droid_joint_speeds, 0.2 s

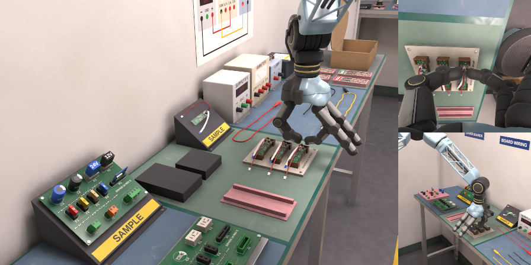R joints -8 59 -43 93 -129 -53 -58, 725 -234 40, -4 6 -100, -100 -2 4, 6, tips 0 -15 158, 30 125 157, 0 14 160, -30 125 157. Torso joints 581. Camera 477 637 507, 49 -75 -44, -85 -52 -5

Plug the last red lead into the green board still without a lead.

[0.00, 0.00, 0.00, 0.00, 0.00, 0.00, 0.00, 0.96, 0.000, 0.000, 0.000, 0.000, 0.000, 0.000, 0.000, 0.000, 0.000, 0.000, 0.000, 0.000, 0.000]
